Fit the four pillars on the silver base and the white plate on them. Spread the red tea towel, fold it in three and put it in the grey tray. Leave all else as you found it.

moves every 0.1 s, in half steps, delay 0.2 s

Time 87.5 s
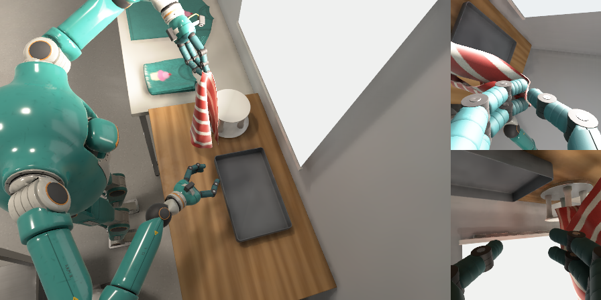C560 R507722347560538570424500565052t500465645i512534647m488533646e444686238 L498647399555557440538418457000t500510646i512493648m488496646e425654483

hold
hold
hold
hold
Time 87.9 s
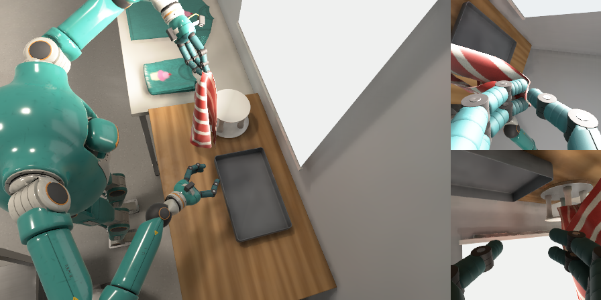C560 R507722347560538570424500565052t500465645i512534647m488533646e444686238 L498647399555557440538418457000t500510646i512493648m488496646e425654483

hold
hold
hold
hold
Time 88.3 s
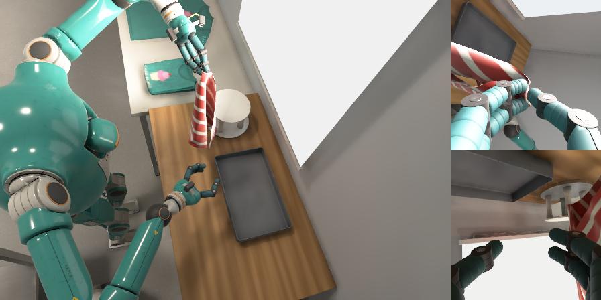C560 R507722347560538570424500565052t500465645i512534647m488533646e444686238 L498647399555557440538418457000t500510646i512493648m488496646e425654483

hold
hold
hold
hold
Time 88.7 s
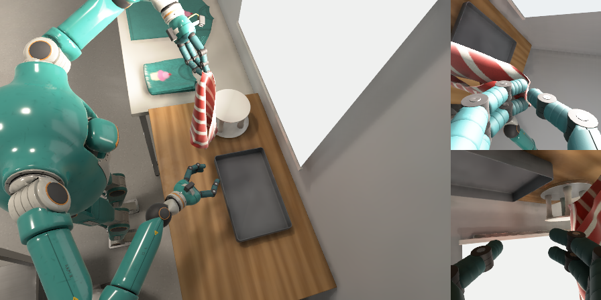C560 R507722347560538570424500565052t500465645i512534647m488533646e444686238 L498647399555557440538418457000t500510646i512493648m488496646e425654483

hold
hold
hold
hold
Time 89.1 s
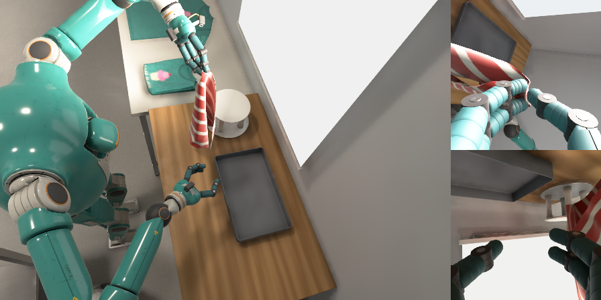C560 R507722347560538570424500565052t500465645i512534647m488533646e444686238 L498647399555557440538418457000t500510646i512493648m488496646e425654483

hold
hold
hold
hold
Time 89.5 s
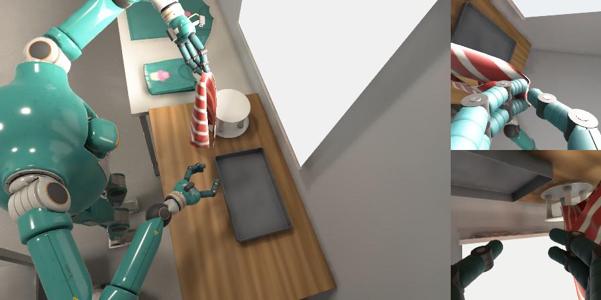C560 R507722347560538570424500565052t500465645i512534647m488533646e444686238 L498647399555557440538418457000t500510646i512493648m488496646e425654483

hold
hold
hold
hold
